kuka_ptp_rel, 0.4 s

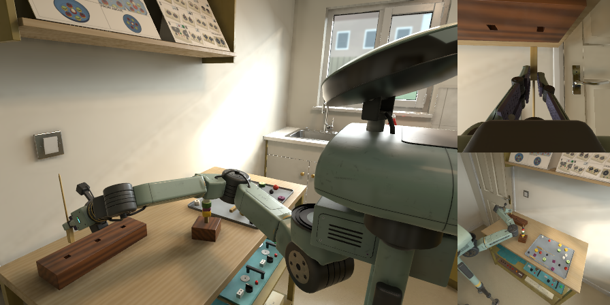R joints 33 96 -80 108 -138 78 74, 878 182 159, 86 6 -50, -6 100 0, 13. Torso joints 618. Base. Camera 128 550 574, 50 -82 -27, -85 -52 1

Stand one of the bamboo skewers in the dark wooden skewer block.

PTP_REL {A1 -2.47, A2 -0.51, A3 -1.76, A4 -0.58, A5 -3.57, A6 1.64, A7 3.40}
GRIP(0.2)
